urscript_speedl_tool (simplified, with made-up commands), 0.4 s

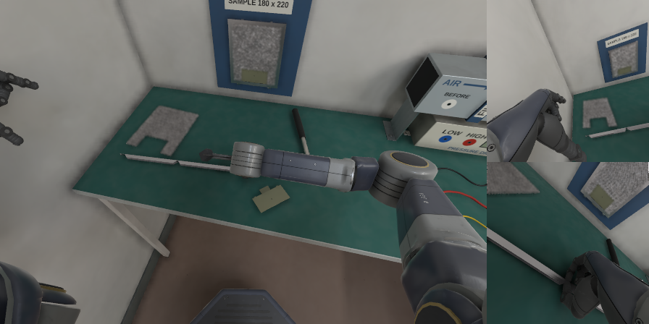R 12 567 393, 0 100 0, 16 0 99, 0, tips 18 37 106, 21 52 107, 6 43 72, -10 40 64, -21 39 58. L -407 263 319, 30 90 31, 8 30 -95, 72, tips 15 12 123, 15 -106 124, 6 -44 74, -10 -40 66, -21 -39 60. Base. Head 1 53. Camera 562, 0 80 60, 100 0 0

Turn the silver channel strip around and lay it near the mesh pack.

right: speedl(in_tool([0.000, -0.001, -0.022, 0.00, 0.00, 0.00]), a=5)
right: rq_move(255)
right: set_thumb([0.000, 0.013, -0.007])
right: set_index([0.000, -0.009, -0.006])
right: set_middle([0.000, 0.000, -0.007])
right: set_ring([0.000, 0.000, -0.007])
right: set_little([0.001, 0.000, -0.006])
left: speedl(in_tool([0.000, 0.000, 0.000, 0.00, 0.00, 0.00]), a=5)
left: rq_move(64)
left: set_thumb([0.000, 0.000, 0.000])
left: set_index([0.000, 0.000, 0.000])
left: set_middle([0.000, 0.000, 0.000])
left: set_ring([0.000, 0.000, 0.000])
left: set_little([0.000, 0.000, 0.000])
set_base([0.000, 0.000, 0.000])
set_head([0.00, 0.00])
